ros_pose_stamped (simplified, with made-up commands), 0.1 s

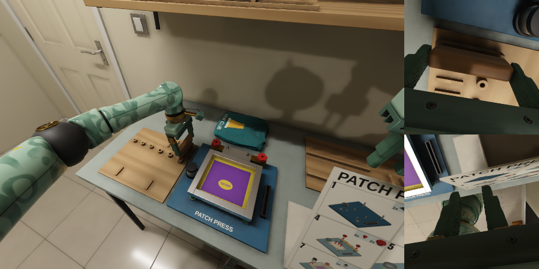R 314 -311 324, 0 -1 -100, -39 -92 1, 28. L 574 77 77, -6 -15 -99, -92 39 0, 99. Base. Camera 150 1 550, 71 1 -71, 2 -100 0
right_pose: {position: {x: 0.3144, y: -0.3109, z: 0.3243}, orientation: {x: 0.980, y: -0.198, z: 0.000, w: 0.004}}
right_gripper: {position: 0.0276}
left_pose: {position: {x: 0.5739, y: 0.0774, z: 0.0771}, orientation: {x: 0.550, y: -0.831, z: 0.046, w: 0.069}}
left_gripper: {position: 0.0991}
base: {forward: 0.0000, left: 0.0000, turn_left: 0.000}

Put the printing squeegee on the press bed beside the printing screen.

right_pose: {position: {x: 0.3141, y: -0.3108, z: 0.3245}, orientation: {x: 0.980, y: -0.198, z: 0.000, w: 0.004}}
left_pose: {position: {x: 0.5733, y: 0.0763, z: 0.1106}, orientation: {x: 0.550, y: -0.831, z: 0.047, w: 0.069}}
left_gripper: {position: 0.0893}
